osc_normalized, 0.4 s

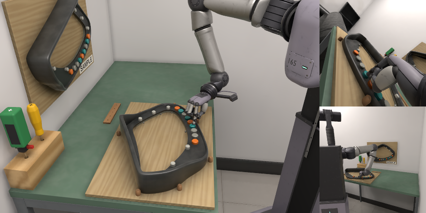R 320 -215 44, 41 26 -88, 82 32 47, 0, tips 17 37 68, 15 38 104, 5 37 62, -8 34 56. Base. Camera 710 541 583, -29 -82 -49, -94 34 -1

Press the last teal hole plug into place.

[-0.012, -0.003, -0.050, 0.000, 0.000, 0.000, 1.00, 0.000, 0.000, 0.000, -0.006, 0.014, 0.006, 0.000, 0.000, 0.000, 0.000, 0.000, 0.000, 0.000, 0.000, 0.000]
